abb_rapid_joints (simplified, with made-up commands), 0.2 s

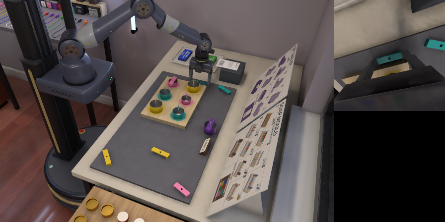R joints -29 67 53 0 60 -60, 583 294 38, 0 0 -100, 100 -2 0, 86. Torso joints 510. Base. Camera 915 -949 971, -29 69 -67, 92 38 0
MoveAbsJ [-29.3,66.8,53.2,0.0,59.8,-59.7], v10, fine, tool0;
g_MoveTo 86.4;
Set_torso [510.4];
Set_base [0.0,0.0,0.0];

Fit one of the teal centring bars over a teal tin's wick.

MoveAbsJ [-29.3,67.6,53.3,0.0,58.9,-59.7], v50, fine, tool0;
Set_base [0.0,0.1,0.0];
